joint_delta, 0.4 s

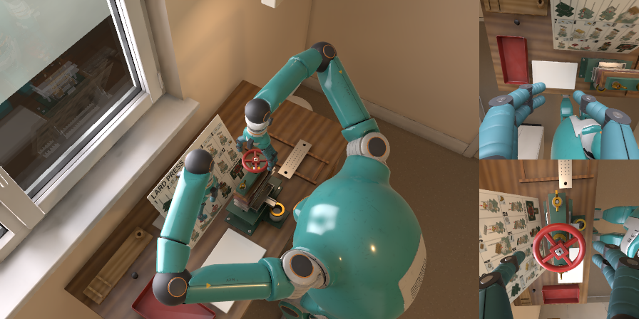R joints 138 60 -83 115 -60 87 84, 382 -66 342, 0 0 -100, -100 -1 0, 105, tips 0 -62 145, 12 60 147, -12 60 147. L joints 123 75 -62 115 -61 106 -16, 398 184 382, -1 0 -100, 2 -100 0, 42, tips 0 30 146, 12 -29 147, -12 -29 147. Torso joints 408. Base. Camera -7 602 1511, 31 -45 -84, -84 -55 -1

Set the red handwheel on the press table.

R484498493515481483509501t500499500i500500500m500500500 L500500500500500500500501t500500500i500499501m500500500 B500500500
